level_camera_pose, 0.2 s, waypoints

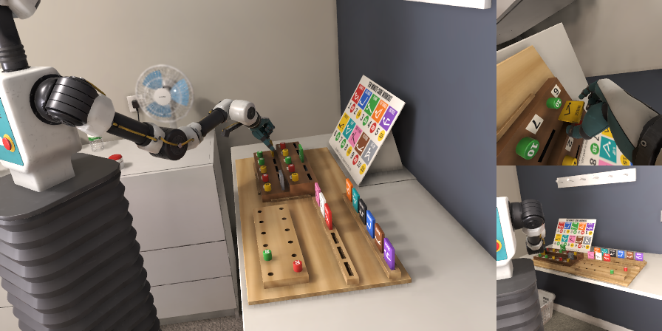R 11 595 1565, 52 85 5, -8 -1 100, 43, tips 15 7 124, 15 86 126, 6 44 70, -10 41 61, -22 40 56. Base. Camera 1574, -5 39 92, 99 12 0
R503649641552585505492499600043t500500500i500500500m500500500r500500500l500500500 B500500500

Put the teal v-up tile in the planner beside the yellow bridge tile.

Rm500500503r500500502l500500501
